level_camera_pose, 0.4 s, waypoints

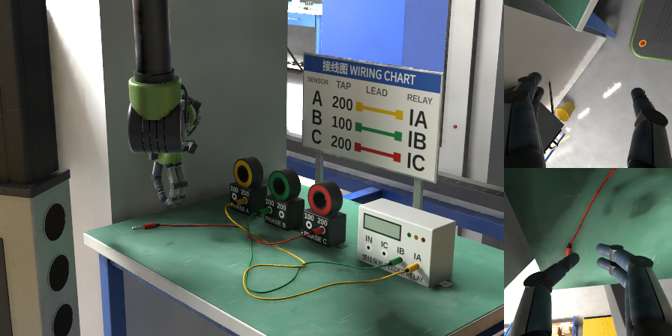R -206 592 1755, 2 100 -4, 65 -4 -76, 25, tips 0 -21 146, 12 20 147, -12 20 147. L -533 544 1683, 12 92 38, -29 40 -87, 126, tips 0 75 145, 12 -74 147, -12 -74 147. Base. Camera 681, 0 28 96, 100 0 0
R449648689502600496565496424025t500500500i500500500m500500500 L367636671512592538471540413126t500500500i500500500m500500500 B500500500

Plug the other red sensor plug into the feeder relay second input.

R438654693499600499536500407025m500501500
